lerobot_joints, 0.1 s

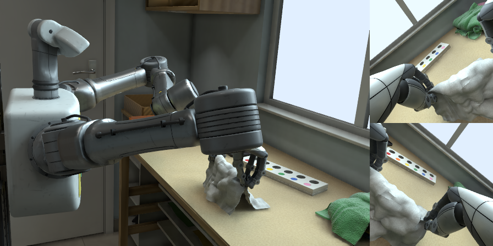R joints 99 76 -95 139 59 -66 90, 563 -185 96, 0 0 -100, 100 9 0, 0, tips 18 45 134, 26 57 137, 6 52 133, -11 51 131. L joints 97 44 -80 131 64 -93 113, 550 3 98, -1 0 -100, -100 -9 1, 0, tips 19 -54 132, 24 -70 134, 6 -61 136, -11 -62 131. Torso joints 527. Base. Camera 31 -1074 517, 35 90 -25, 94 -35 5
{"right_j1.pos": 99.1, "right_j2.pos": 75.8, "right_j3.pos": -94.6, "right_j4.pos": 139.2, "right_j5.pos": 59.2, "right_j6.pos": -66.3, "right_j7.pos": 89.6, "right_grip.pos": 0, "right_thumb_x.pos": 17.7, "right_thumb_y.pos": 45.3, "right_thumb_z.pos": 134.3, "right_index_x.pos": 25.7, "right_index_y.pos": 57.0, "right_index_z.pos": 136.5, "right_middle_x.pos": 6.3, "right_middle_y.pos": 52.4, "right_middle_z.pos": 133.0, "right_ring_x.pos": -11.4, "right_ring_y.pos": 51.1, "right_ring_z.pos": 131.5, "left_j1.pos": 97.0, "left_j2.pos": 43.6, "left_j3.pos": -80.3, "left_j4.pos": 130.7, "left_j5.pos": 64.3, "left_j6.pos": -93.1, "left_j7.pos": 113.2, "left_grip.pos": 0, "left_thumb_x.pos": 19.3, "left_thumb_y.pos": -54.2, "left_thumb_z.pos": 131.9, "left_index_x.pos": 24.4, "left_index_y.pos": -69.8, "left_index_z.pos": 133.8, "left_middle_x.pos": 6.0, "left_middle_y.pos": -60.6, "left_middle_z.pos": 136.0, "left_ring_x.pos": -11.3, "left_ring_y.pos": -61.9, "left_ring_z.pos": 131.4, "t1.pos": 527.3, "forward.pos": 0.0, "left.pos": 0.0, "turn_left.pos": 0.0}

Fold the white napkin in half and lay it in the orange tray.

{"right_j1.pos": 101.4, "right_j2.pos": 76.3, "right_j3.pos": -93.3, "right_j4.pos": 138.7, "right_j5.pos": 63.0, "right_j6.pos": -66.9, "right_j7.pos": 87.9, "right_grip.pos": 1, "right_thumb_x.pos": 19.7, "right_thumb_y.pos": 64.9, "right_thumb_z.pos": 126.3, "right_index_x.pos": 21.4, "right_index_y.pos": 41.3, "right_index_z.pos": 130.0, "right_middle_x.pos": 6.3, "right_middle_y.pos": 51.4, "right_middle_z.pos": 132.5, "right_ring_x.pos": -11.4, "right_ring_y.pos": 51.0, "right_ring_z.pos": 131.5, "left_j1.pos": 98.9, "left_j2.pos": 44.2, "left_j3.pos": -78.7, "left_j4.pos": 130.3, "left_j5.pos": 67.1, "left_j6.pos": -93.5, "left_j7.pos": 112.2, "left_grip.pos": 0, "left_thumb_x.pos": 20.3, "left_thumb_y.pos": -66.9, "left_thumb_z.pos": 126.0, "left_index_x.pos": 24.0, "left_index_y.pos": -66.3, "left_index_z.pos": 132.9, "left_middle_x.pos": 6.5, "left_middle_y.pos": -52.3, "left_middle_z.pos": 132.4, "left_ring_x.pos": -11.3, "left_ring_y.pos": -62.4, "left_ring_z.pos": 131.4, "t1.pos": 526.9, "forward.pos": 0.0, "left.pos": 0.0, "turn_left.pos": 0.0}
